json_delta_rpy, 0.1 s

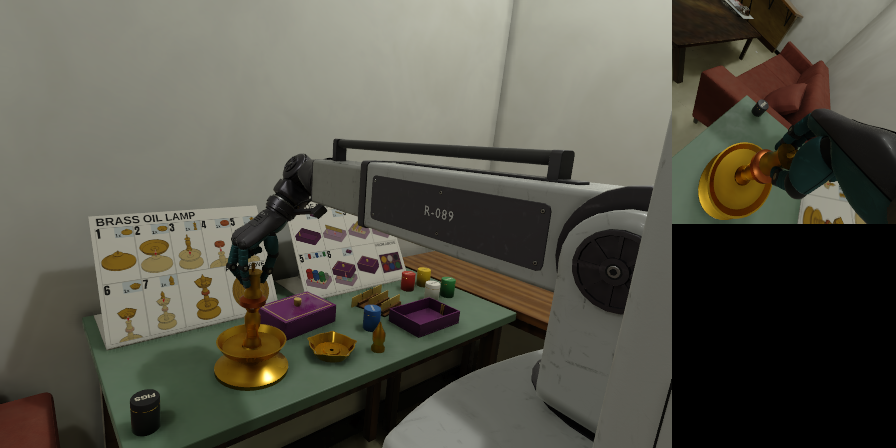R 653 131 198, 4 0 -100, -11 99 0, 21, tips 14 29 121, 24 65 123, 6 65 122, -8 29 66, -17 31 57. Base. Camera -84 381 493, 84 -49 -22, -49 -87 6

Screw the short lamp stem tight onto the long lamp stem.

{"arm": {"rotation": {"roll": -0.2, "pitch": 1.3, "yaw": -10.8}, "grip": 0.06}}
